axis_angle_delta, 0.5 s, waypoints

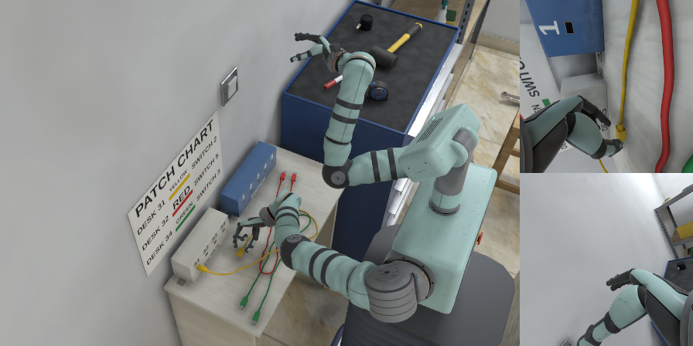R 536 -268 1363, 93 31 -21, 32 -95 3, 81, tips 13 -10 103, 18 89 104, 3 90 105. L 540 67 824, -4 76 -65, -100 -5 0, 15, tips 13 -20 104, 13 -59 105, 6 -37 62. Camera 8 892 2310, 32 -57 -76, -88 -48 -1

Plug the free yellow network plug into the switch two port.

right position: 0.0 0.0 0.0; rotation: -0.77 -0.62 0.15 0.1; thumb: 0.0 0.0 0.0; index: 0.0 0.0 0.0; middle: 0.0 0.0 0.0
left position: 0.0 0.0 -1.3; rotation: 0.39 0.85 -0.35 0.2; gripper: 1.5; thumb: 0.0 0.0 0.0; index: 0.0 0.0 0.0; middle: 0.0 0.0 0.0
